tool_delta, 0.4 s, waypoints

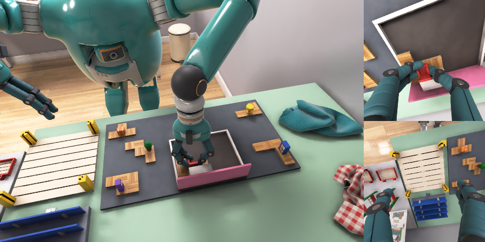R -391 318 332, 0 100 0, 100 0 7, 126, tips 0 -75 146, 12 74 147, -12 74 147. L 10 485 299, 3 99 -16, 99 -6 -16, 14, tips 0 17 146, 12 -10 145, -12 -18 147. Base. Camera 542, -3 74 68, 100 4 0

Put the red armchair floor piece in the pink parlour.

L499499505500500499486t500499500i500499500m500502500
